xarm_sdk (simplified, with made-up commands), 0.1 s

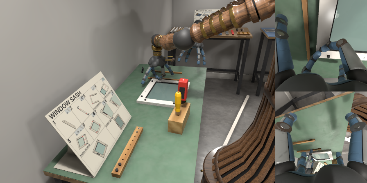R 418 -483 79, 12 32 -94, -42 87 25, 195, tips 0 -109 179, 110 0 179, 0 110 179, -110 0 179. L 653 -230 29, -2 2 -100, -70 72 3, 7, tips 0 13 162, 131 0 169, 0 -14 162, -132 0 168. Base. Camera 442 1147 653, 23 -86 -46, -97 -23 -6
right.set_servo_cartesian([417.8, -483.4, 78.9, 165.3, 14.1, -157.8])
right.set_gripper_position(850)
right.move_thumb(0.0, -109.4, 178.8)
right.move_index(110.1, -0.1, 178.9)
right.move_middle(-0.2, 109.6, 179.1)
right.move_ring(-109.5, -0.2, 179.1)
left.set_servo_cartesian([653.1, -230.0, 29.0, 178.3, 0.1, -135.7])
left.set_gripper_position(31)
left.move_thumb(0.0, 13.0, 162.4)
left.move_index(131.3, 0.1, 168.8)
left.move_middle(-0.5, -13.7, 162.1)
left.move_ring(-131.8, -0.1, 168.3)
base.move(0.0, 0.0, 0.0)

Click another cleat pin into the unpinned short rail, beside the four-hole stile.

right.set_servo_cartesian([417.7, -483.5, 78.8, 165.3, 14.1, -157.8])
right.move_index(109.9, -0.1, 179.0)
right.move_middle(-0.2, 109.3, 179.3)
right.move_ring(-109.3, -0.2, 179.1)
left.set_servo_cartesian([653.1, -230.4, 27.4, 178.3, 0.1, -135.7])
left.set_gripper_position(0)
left.move_thumb(0.0, 11.1, 161.1)
left.move_index(130.6, 0.1, 169.6)
left.move_middle(-0.4, -11.0, 160.2)
left.move_ring(-130.9, -0.1, 168.8)
